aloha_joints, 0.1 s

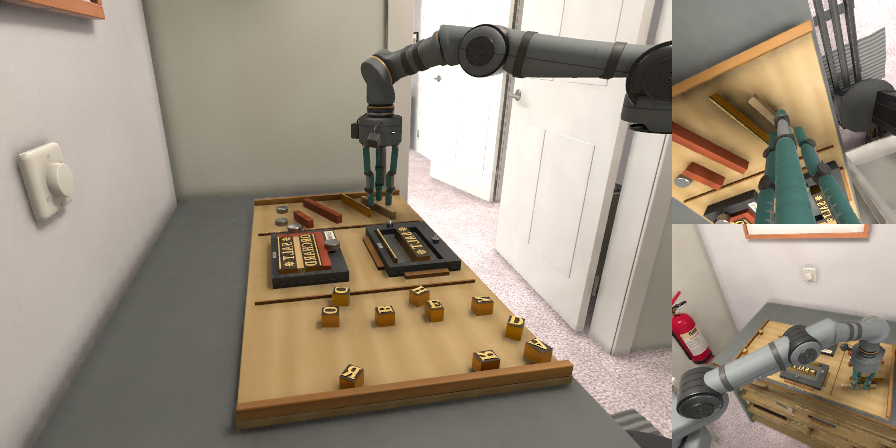R joints 22 9 74 33 -25 86 0, 651 -325 848, 0 0 -100, -83 -55 -1, 33. Torso joints 756. Base. Camera 653 690 1182, 10 -92 -37, -100 -9 -3
[0.383, 0.158, 1.291, 0.579, -0.434, 1.508, 0.002, 0.26, 0.756, 0.000, 0.000, 0.000]

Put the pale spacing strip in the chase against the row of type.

[0.379, 0.164, 1.291, 0.588, -0.430, 1.497, 0.005, 0.26, 0.756, 0.000, 0.000, 0.000]
